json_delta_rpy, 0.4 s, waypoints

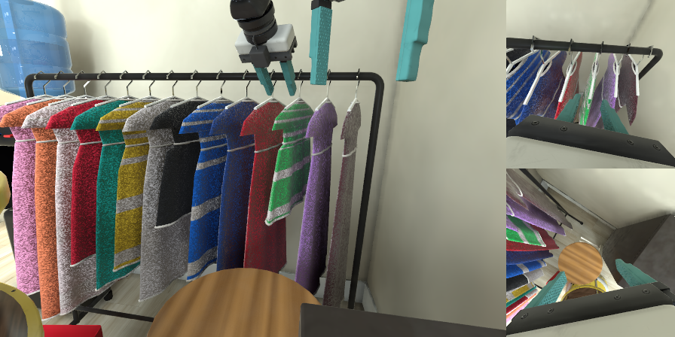R 668 -201 1031, 0 0 -100, 0 -100 0, 110. L 788 79 1022, 65 33 -68, 45 -89 0, 46. Camera 364 -407 999, 56 79 -26, 82 -58 1

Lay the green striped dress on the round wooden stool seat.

{"right": {"position": {"x": -0.1, "y": 0.3, "z": 0.1}}, "left": {"position": {"x": 39.9, "y": 18.5, "z": -35.0}, "rotation": {"roll": 0.4, "pitch": -0.9, "yaw": 0.2}}}
